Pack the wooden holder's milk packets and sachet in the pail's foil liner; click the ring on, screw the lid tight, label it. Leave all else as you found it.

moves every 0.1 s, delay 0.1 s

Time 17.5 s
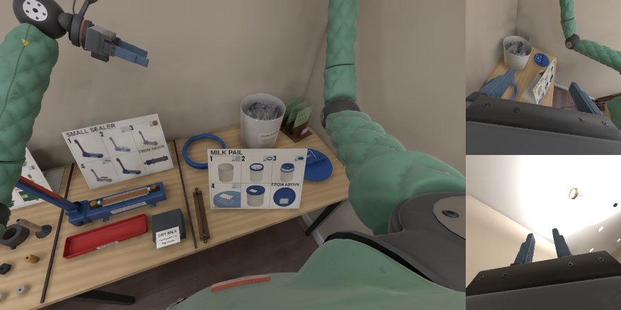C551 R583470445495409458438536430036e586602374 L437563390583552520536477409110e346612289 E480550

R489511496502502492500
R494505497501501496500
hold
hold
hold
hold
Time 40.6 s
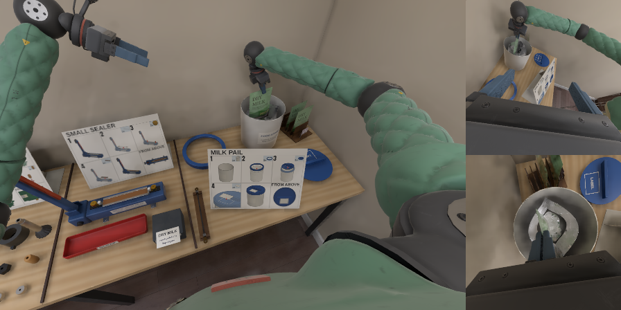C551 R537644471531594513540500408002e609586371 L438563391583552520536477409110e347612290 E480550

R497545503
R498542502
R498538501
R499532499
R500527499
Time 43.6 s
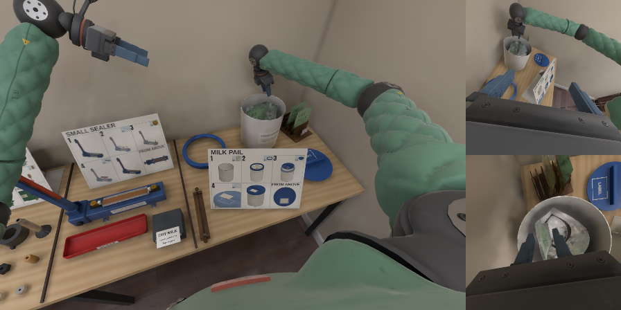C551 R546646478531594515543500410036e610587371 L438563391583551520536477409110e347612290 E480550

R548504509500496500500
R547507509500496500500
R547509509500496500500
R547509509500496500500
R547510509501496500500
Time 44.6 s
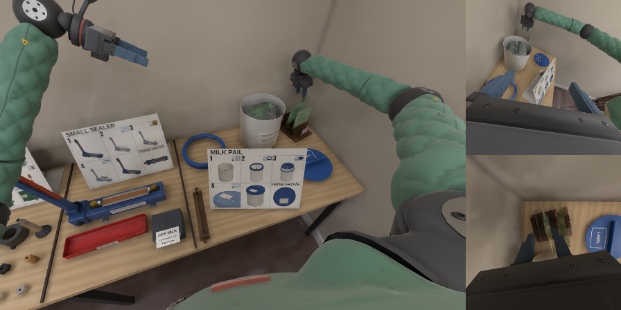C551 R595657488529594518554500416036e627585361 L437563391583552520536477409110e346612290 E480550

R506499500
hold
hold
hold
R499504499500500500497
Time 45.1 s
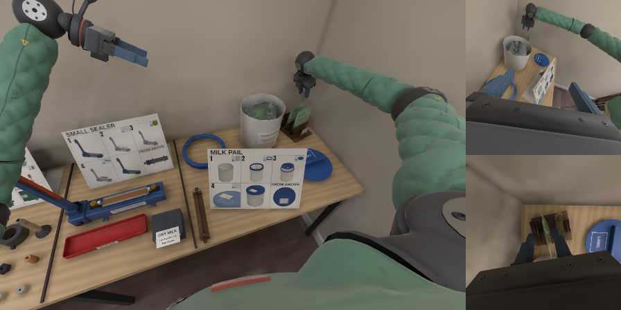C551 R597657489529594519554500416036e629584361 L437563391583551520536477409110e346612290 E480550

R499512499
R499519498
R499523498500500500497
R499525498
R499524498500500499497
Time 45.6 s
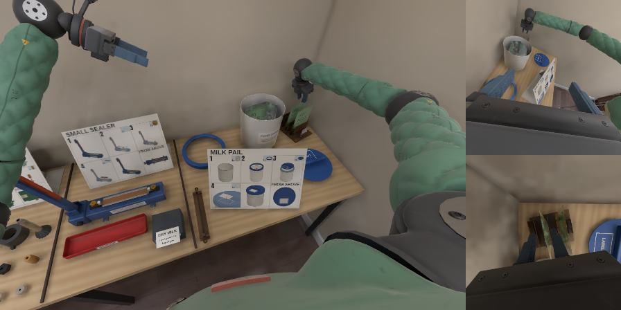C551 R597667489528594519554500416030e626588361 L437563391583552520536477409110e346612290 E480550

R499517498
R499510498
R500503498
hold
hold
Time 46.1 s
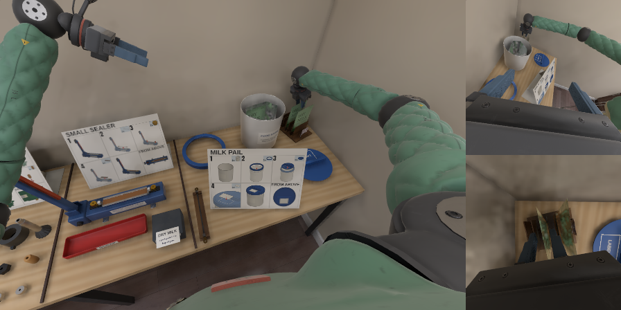C551 R597675489529594518554500416027e624591361 L437563391583551520536477409110e346612290 E480550

R499498499500500500497
R499498499
hold
R500497498500500500497
hold
R500497498501500500497
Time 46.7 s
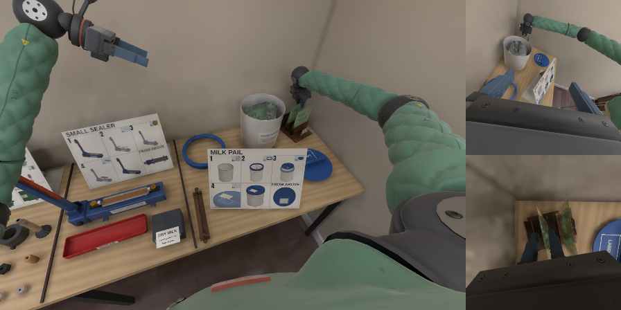C551 R597675489529594518555499416021e623591362 L437563391583551520536477409110e346612290 E480550

hold
R499498498500500500497
hold
R499498499500500500497
hold
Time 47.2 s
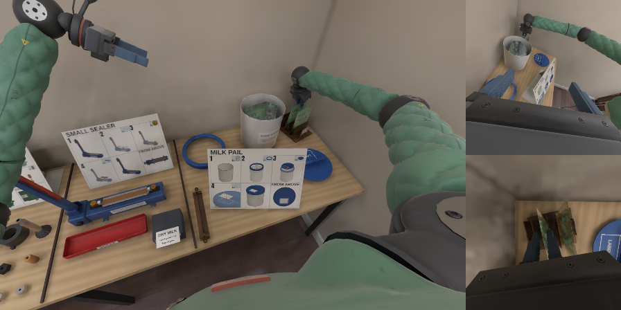C551 R597675489529594519554500416015e624591361 L437563391583551520536477409110e346612290 E480550

R500497498500500500497
R500497498
R499497498500500500497
hold
R499498499
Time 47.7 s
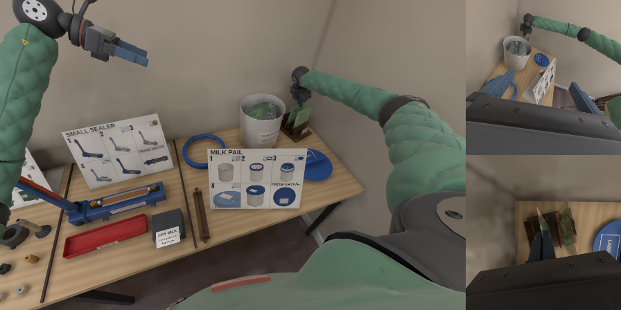C551 R597675489529594518555500416002e624591361 L437563391583551520536477409110e346612290 E480550

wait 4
R500497498
hold
R500497498
hold
hold
R499489498
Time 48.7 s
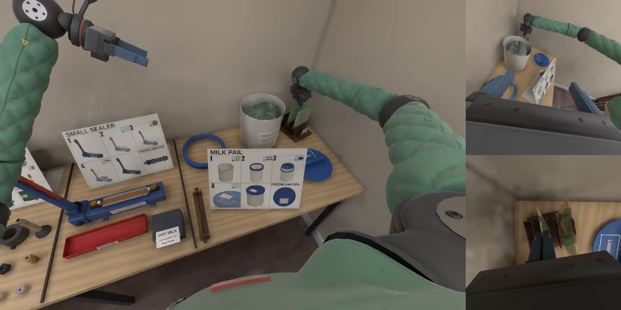C551 R597675489529594518554500416002e624591361 L437563391583551520536477409110e346612290 E480550

R500478498
R500465499
R499456498
R499449498
R500446498
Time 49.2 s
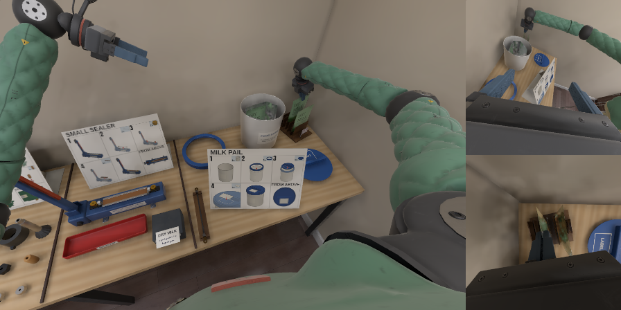C551 R597662489529594518555500416002e627586361 L437563390583551520536477409110e346612289 E480550

R499444499
R499445499
R498445499
R497444497
R491447493
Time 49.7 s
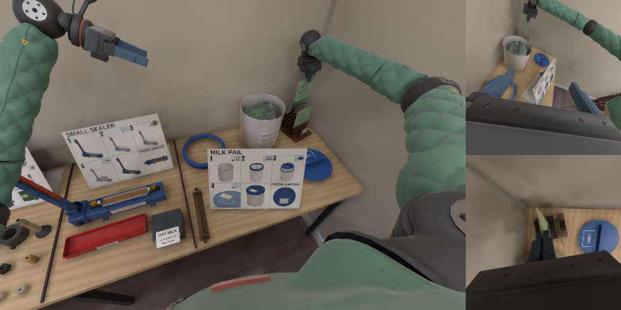C551 R597633489529594518555500416002e631576361 L437563391583551520536477409110e346612290 E480550

R481451489500501500500e490486510
R469463484500503500500e487492510
R459475479500504500500e484499511
R452487476500504500500e482503512
R451495475500504500500e481505512
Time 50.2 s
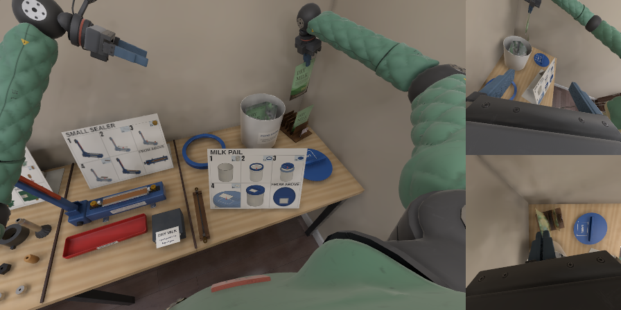C551 R585612483529594518552500414002e632569362 L437563391583551520536477409110e346612290 E480550

R452498475500504500500
R453498475500504500500
R451499474500504500500
R453498475500505500500
R457498478499504501500
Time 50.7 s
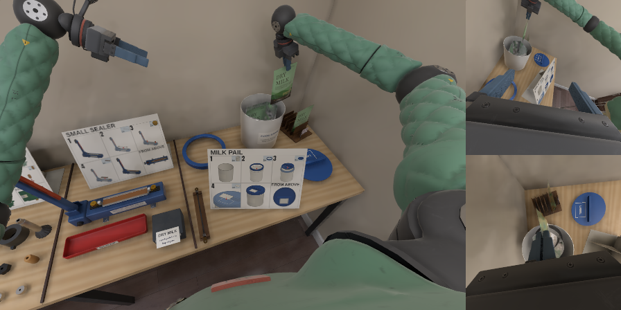C551 R559611470531594516545500411002e626572365 L437564391583551520536477409110e347612290 E480550

R463498481499503501500
R472498485500502500500
R483498489500502500500
R492498494
hold
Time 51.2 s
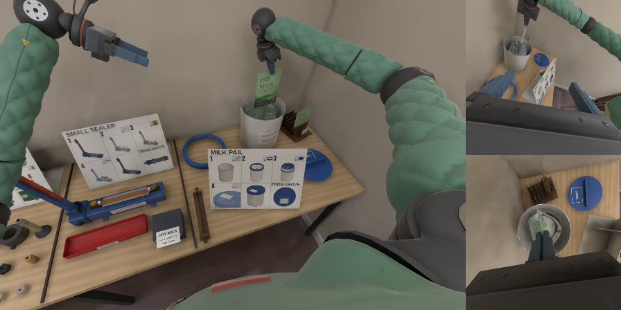C551 R542611461531594514540500408002e620575369 L438564391583551520536477409110e347612290 E480550

hold
hold
hold
hold
hold
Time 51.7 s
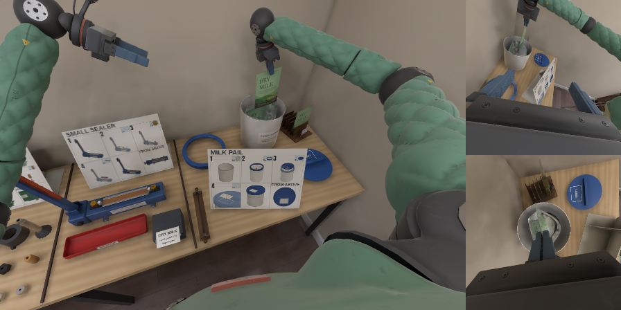C551 R541611461531594514540500408002e619575369 L437563391583552520536477409110e347612290 E480550

R498498498
hold
hold
hold
hold
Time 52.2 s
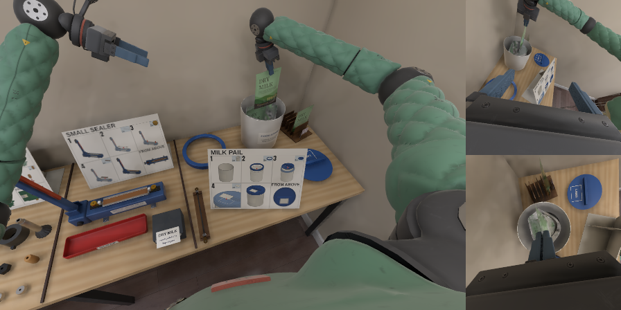C551 R541612461531594514540500408002e619575369 L438563391583551520536477409110e347612290 E480550

hold
hold
hold
hold
hold
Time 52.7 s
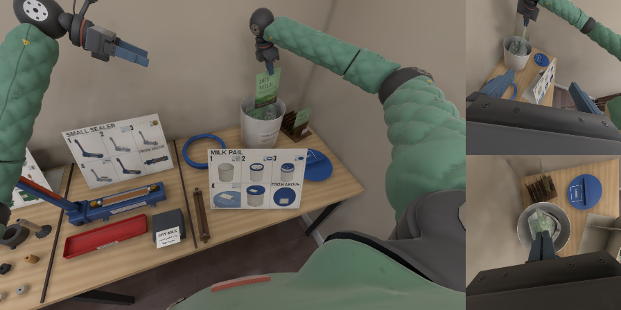C551 R541612461531594514540500408002e619575369 L437563391583551520536477409110e347612290 E480550

hold
hold
R500507498
R500519498
R500532497
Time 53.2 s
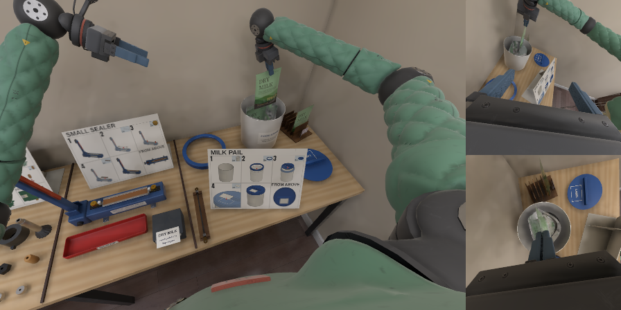C551 R541613461531594514540500408002e619575369 L437563391583551520536477409110e347612290 E480550

R500543497
R501549495e492518500
R502553494
R503552493
R502553492
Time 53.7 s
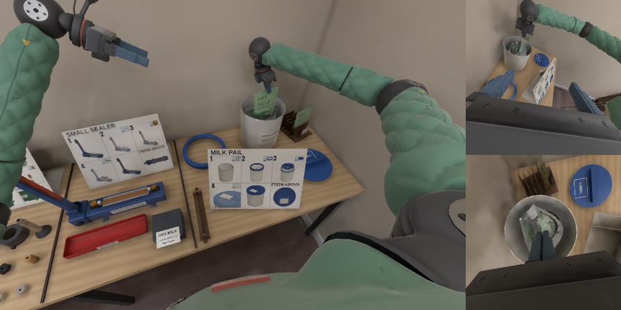C551 R542637460531594513540500408002e620584367 L438564391583552520536477409110e347612290 E480550

R501549493
R501547494
R501544495
R501538497
R500530497
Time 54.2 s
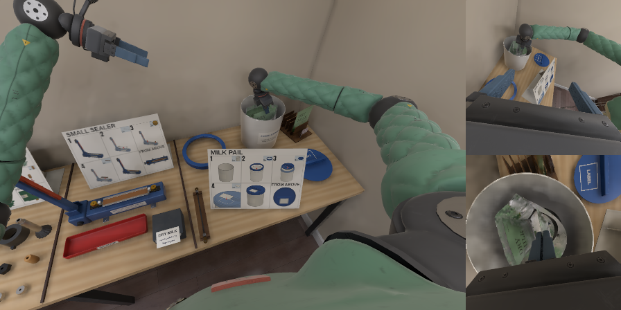C551 R543665457531594513540500408002e619594364 L437564391583551520536477409110e347612290 E480550

R499520497
R501511495
R502504493501500500512
R502500494
hold
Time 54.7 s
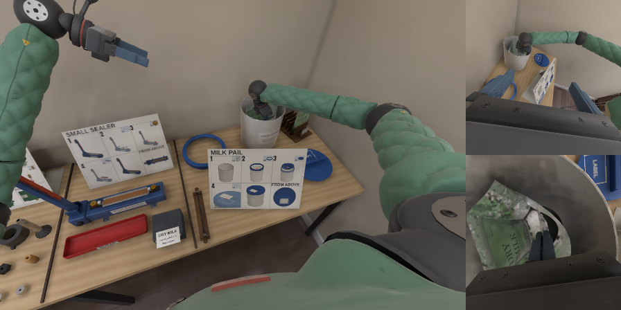C551 R544676456531594514540500408002e618599362 L438564391583551520536477409110e347612290 E480550

hold
hold
hold
hold
hold
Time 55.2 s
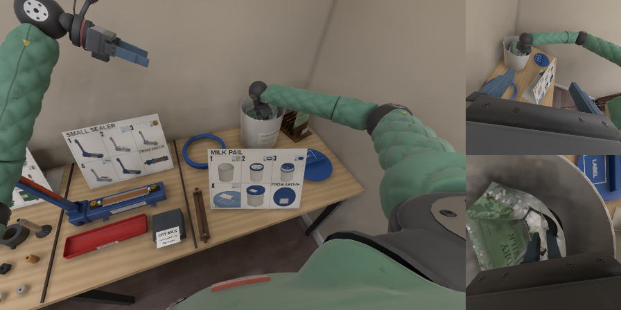C551 R544677455531594514540500408014e618599362 L437564391583551520536477409110e347612290 E480550

hold
hold
R499489498
R499479499
R499468499e495489508
R500459498
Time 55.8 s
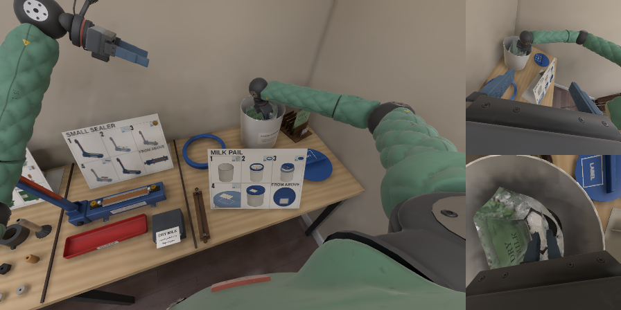C551 R544671455531594514540500408014e619597362 L437564391583551520536477409110e347612290 E480550

R502450499
R505449501500500500522
R517457506500499500500
R532469511499497499500
R542485515499496499500
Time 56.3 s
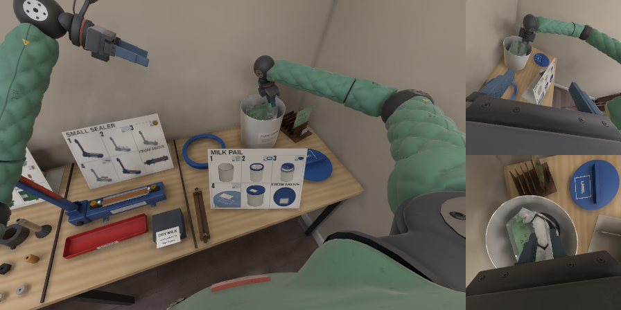C551 R549648458531594515541501409036e625587363 L438563391583551520536477409110e347612290 E480550

R546496517500496500500
R546504516500497500500
R548507516501497500500
R546509516501496500500
R547510516500496500500
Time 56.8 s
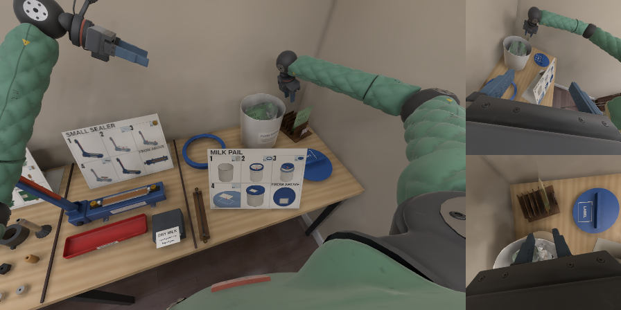C551 R574649467530594516547500412036e634583357 L437563391583552520536477409110e346612290 E480550

R545511516500496500500e500500500
R545511516501496500500
R541509515501497500500
R533508511500497499500
R524505508
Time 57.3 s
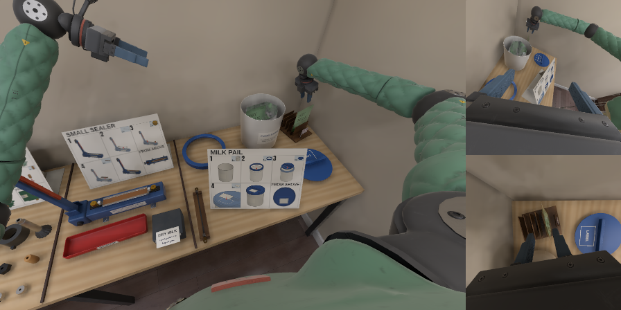C551 R598656476529594518553500415036e639582353 L437563391583552520536477409110e346612290 E480550

R515502505501499500500
R507500501
hold
hold
hold
R499504499500500500497
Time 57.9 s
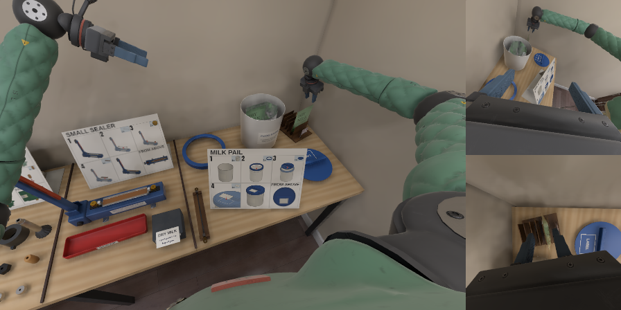C551 R604658479529594519555500416036e639582353 L437563391583551520536477409110e346612290 E480550

R499511499
R499519498
R500523498500500500497
R499525499
R499523499500500500497
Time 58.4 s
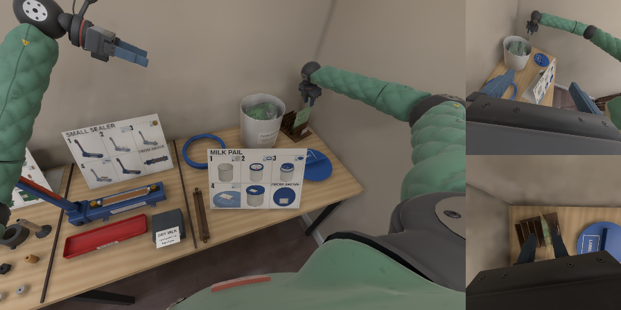C551 R604666479529594518555500416030e638586353 L437563391583551520536477409110e346612290 E480550

R500517498
R499510498
R499504498
hold
hold
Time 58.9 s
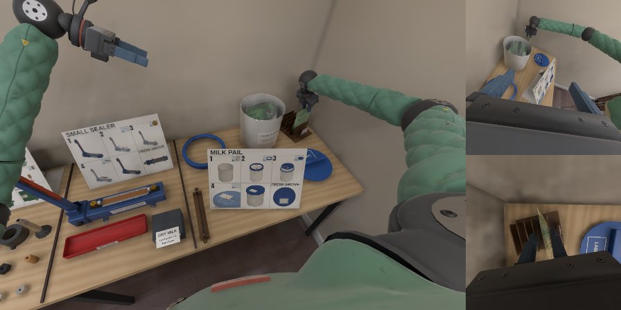C551 R604675479529594518555500416027e635589354 L437563391583551520536477409110e346612290 E480550

R499498499500500500497
hold
hold
R500497498501500500497
hold
R500497498500500500497
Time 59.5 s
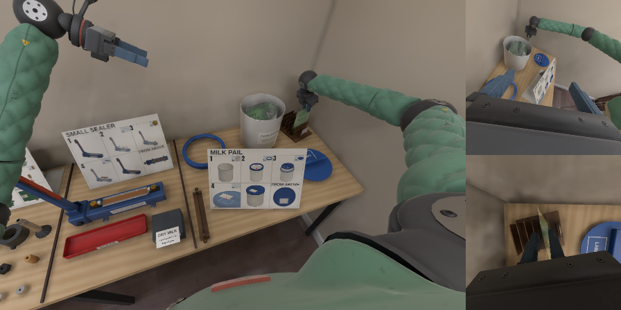C551 R604675479529594519555500416021e635589354 L437563391583551520536477409110e346612290 E480550

hold
R499498499500500500497
hold
R499498498500500500497
hold
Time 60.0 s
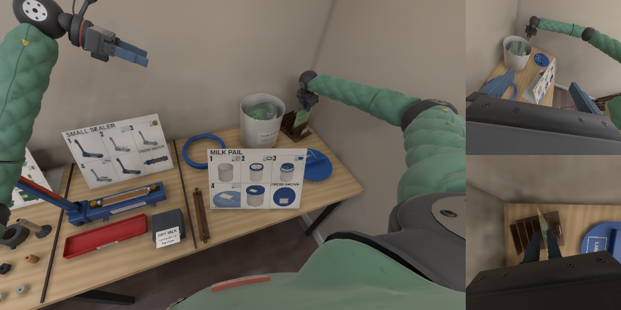C551 R604675479528594518555500416015e635589354 L437563391583551520536477409110e346612290 E480550

R500497498500500499497
hold
R499498499501500500497
hold
R500498498500500500500
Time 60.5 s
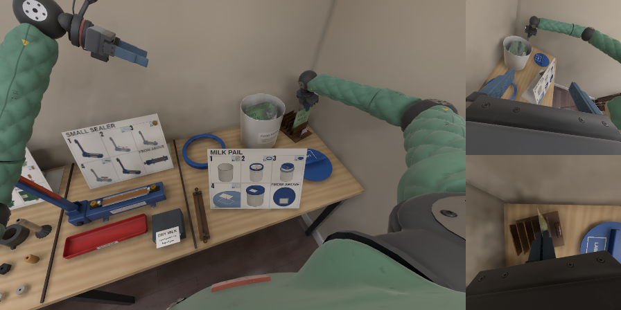C551 R604675479529594519555500416002e635589354 L437563391583551520536477409110e346612290 E480550

hold
hold
R499488499
R499477499
R499464498
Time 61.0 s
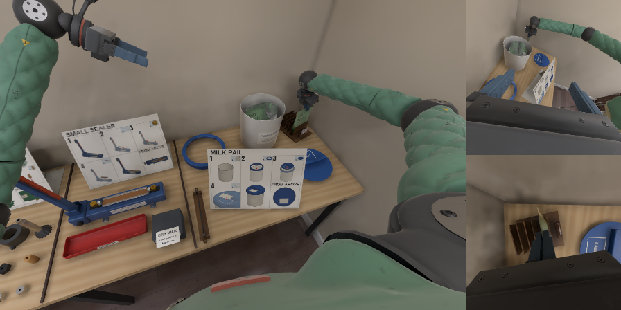C551 R604674479529594519555500416002e636589354 L437563391583551520536477409110e346612290 E480550

R499454498
R500446498e499483507
R499444498
R500442499
R499443499
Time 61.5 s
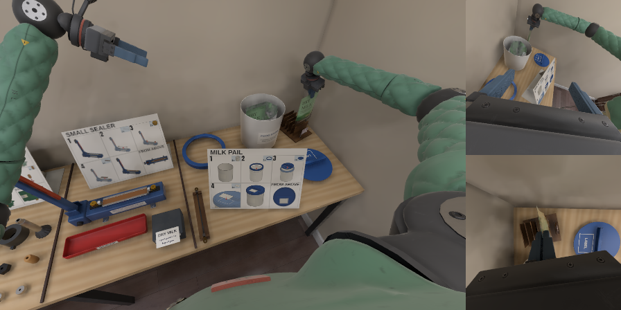C551 R604650479529594519555500416002e641579352 L437563391583551520536477409110e346612290 E480550

R498443499
R496444498
R486447496500501500500
R475454493500502500500
R461466491500503500500
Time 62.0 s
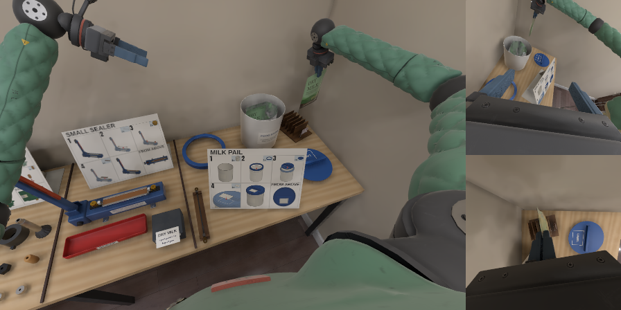C551 R601621478529594519554500416002e642571353 L437563391583552520536477409110e346612290 E480550

R453479490500503500500
R447489489500504500500e471502523
R445496488500504500500
R446498488500504500500
R447498488500504500500
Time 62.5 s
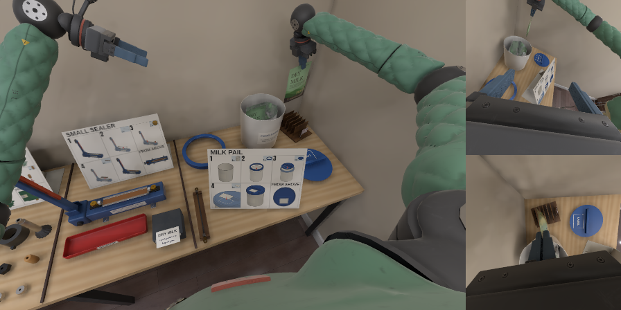C551 R576611473530594517549500413002e634570360 L437563391583551520536477409110e346612290 E480550

R447498488500504500500
R447498488500504500500
R450498489500504500500
R456498490500503500500
R469498492500502500500
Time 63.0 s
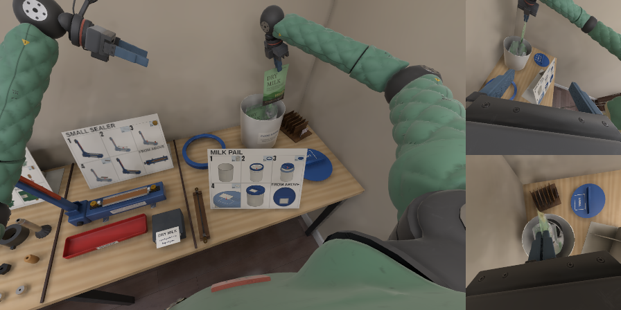C551 R548611468531594515542500409002e620573369 L437563391583552520536477409110e347612290 E480550

R479497494
R491497496500501500500
R497498497
hold
hold
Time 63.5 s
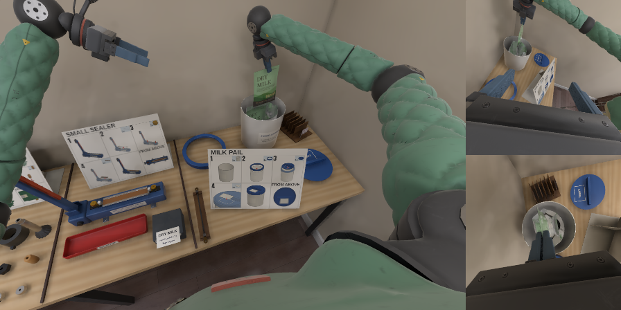C551 R539611466532594514540500408002e615575372 L438563391583552520536477409110e347612290 E480550

hold
hold
hold
hold
hold
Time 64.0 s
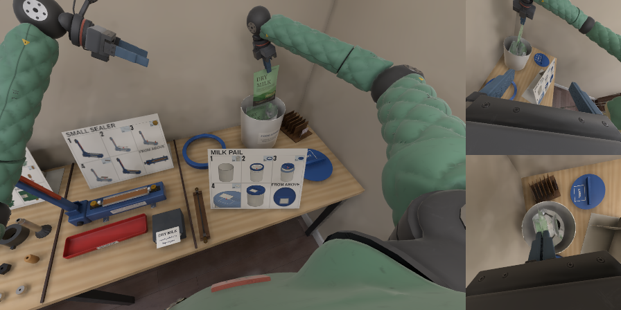C551 R539611466532594514540500408002e614575372 L437563391583551520536477409110e347612290 E480550

hold
hold
hold
hold
R499507499
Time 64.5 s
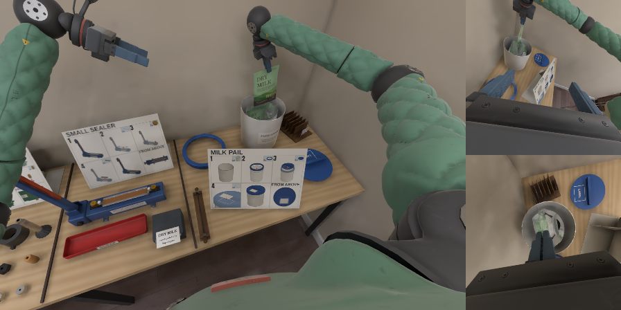C551 R539611466532594514540500408002e614575372 L438563391583552520536477409110e347612290 E480550

R499518499
R499532499
R499542499
R499550499
R499551500
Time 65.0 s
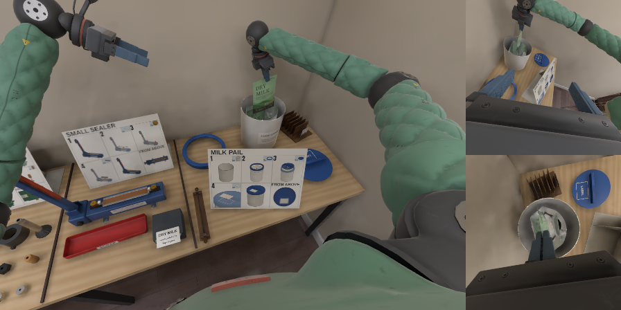C551 R539625466532594514540500408002e614580371 L438563391583551520536477409110e347612290 E480550

R499552500e485520502
R498552500
R498548501
R498547500
R499542499
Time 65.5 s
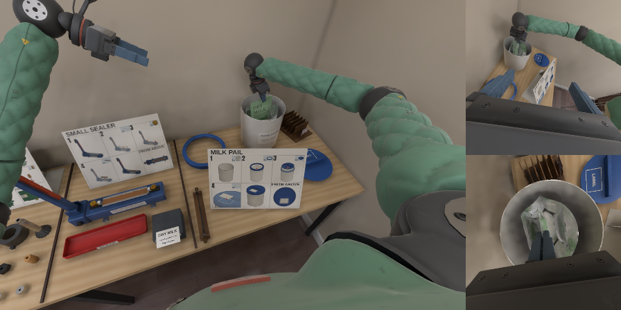C551 R538654467532594513540500408002e611590369 L438563391583551520536477409110e347612290 E480550

R499539499
R499530499
R499522500
R497511503
R496503506
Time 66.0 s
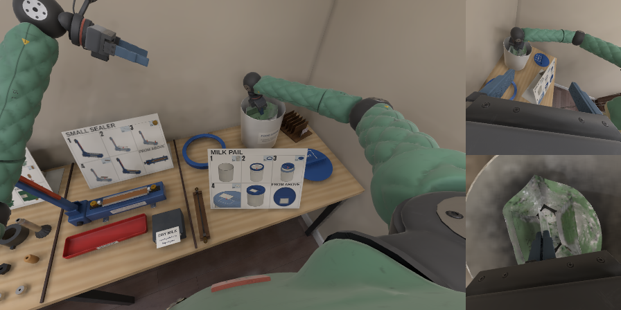C551 R538674468532594514540500408002e607598368 L438563391583552520536477409110e347612290 E480550

R495499507
R497500506500500501512
R498499502
R499498500500500500500
hold
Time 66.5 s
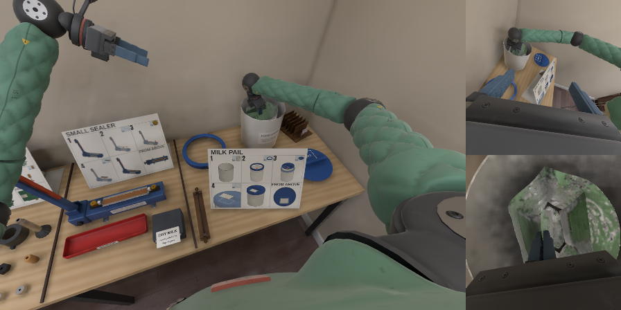C551 R537676472531594513540500408012e603599370 L438563391583551520536477409110e347612290 E480550

hold
hold
R499498498
hold
hold
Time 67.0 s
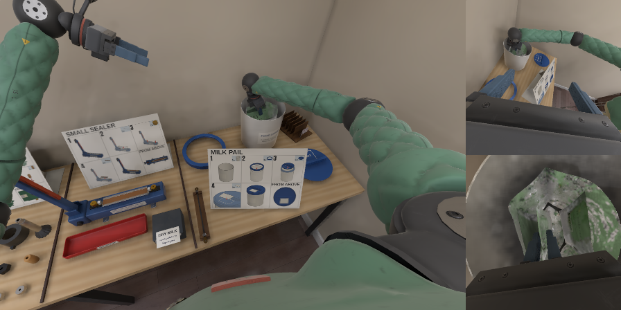C551 R536676472531594513540500408014e603599370 L438563391583551520536477409110e347612290 E480550

hold
hold
hold
R500489498
R500479498
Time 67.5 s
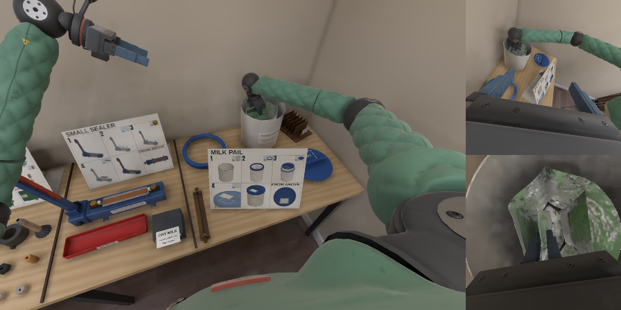C551 R536676472531594513540500408014e603599370 L438563391583551520536477409110e347612290 E480550

R499467499
R499457499
R502450499
R507450498500500500508
R521458497500499500500
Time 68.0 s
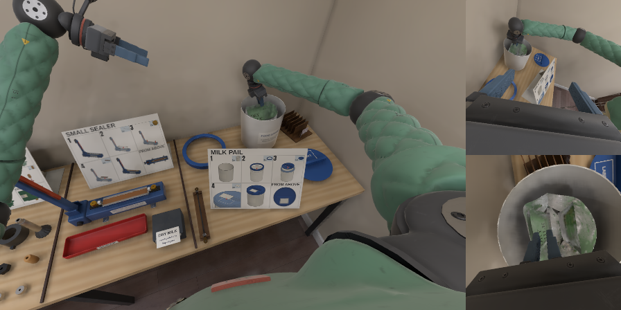C551 R537658472531594514540500408014e607592371 L438563391583551520536477409110e347612290 E480550

R537470497500498500500
R546485497500497500500
R551493497500496500500e524492489
R552500496500496500500e524493488
R551503496500497500500
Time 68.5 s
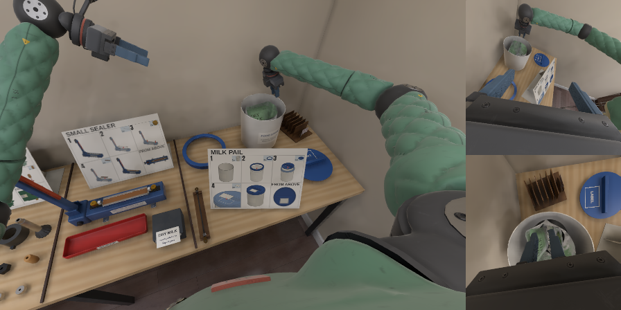C551 R556645471531594515544500410022e622585365 L438563391583552520536477409110e347612290 E480550

R548509496500497500500
R547515496500497500500
R545522496500497500500
R541527497500497500500
R537533497500497500500
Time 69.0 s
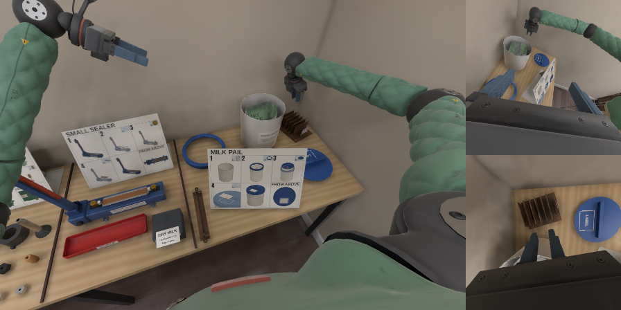C551 R583653470529594517549500413022e637583355 L437563391583551520536477409110e346612290 E480550

R534537497
R531540497501498499500
R528540497501498499500
R523537497500498500500
R520531497
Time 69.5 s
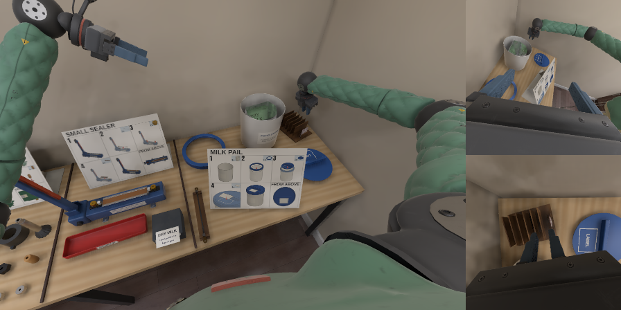C551 R601674469529594518553500415022e642587349 L437563391583552520536477409110e346612290 E480550

R515522497500499500500
R510513498e490507506
R504505498
hold
hold
